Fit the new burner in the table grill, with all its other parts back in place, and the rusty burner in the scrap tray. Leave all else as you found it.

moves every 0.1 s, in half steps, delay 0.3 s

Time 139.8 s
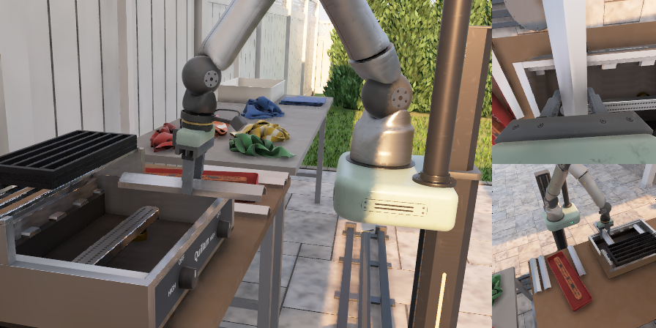C515 R474583501492600502478500403050e534460532

R430500419
R432500419
R432498419
R436498424
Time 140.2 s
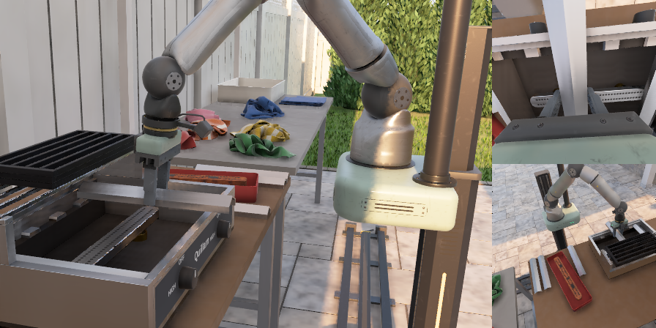C515 R459583482492600502478500403050e524471522

R443498434
R456496449
R469496466
R483498481
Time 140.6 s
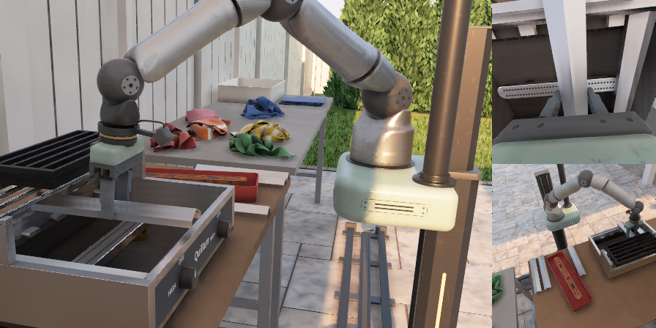C515 R444583464492600502478501403050e515488512

R493498492
R498498498
hold
hold
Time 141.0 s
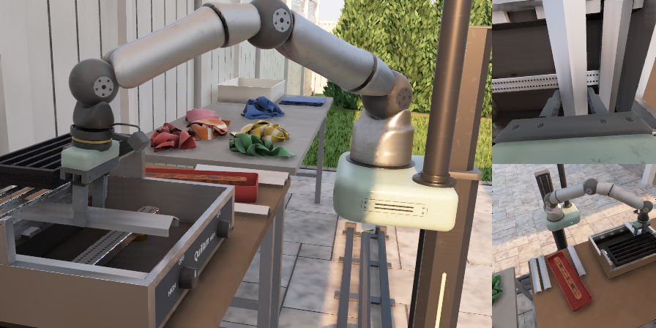C515 R437583456492600502478500403050e512499506

R500506500
R500516500
R500526500
R500530500
